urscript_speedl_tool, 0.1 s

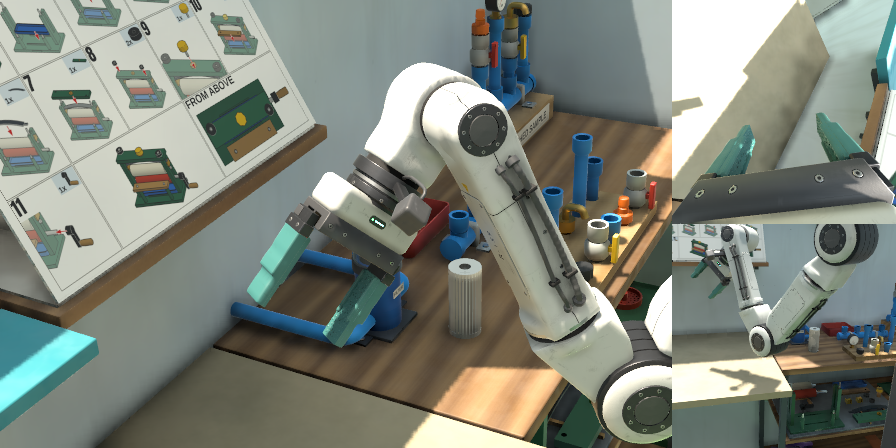R -62 555 883, -59 73 -35, -68 -68 -27, 85. Base. Camera 849, -3 47 88, 100 5 0

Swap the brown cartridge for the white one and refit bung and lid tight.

speedl(in_tool([-0.044, -0.066, -0.038, 0.03, 0.47, 0.42]), a=5)
rq_move(87)
set_base([0.000, 0.000, 0.00])
